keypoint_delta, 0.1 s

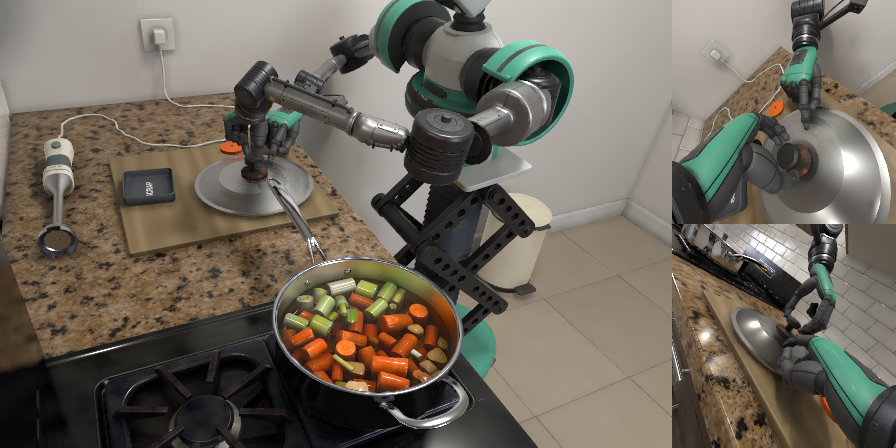R -98 596 1104, -20 89 -42, -38 -46 -80, 0, tips 33 79 94, 29 111 121, 5 40 64, -10 37 58, -22 38 54. L -136 527 988, 0 100 0, 35 0 -94, 47, tips 15 -16 124, 24 -78 125, 6 -78 125, -10 -41 66, -22 -40 59. Base. Camera 1521, 4 57 82, 100 -7 0

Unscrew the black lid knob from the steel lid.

R499501500501501502501502502t500500500i500494502m500500500r500500500l500500501 L500500500469501510530501489t501487499i500506500m500506499r500500500l500500499 B500500500
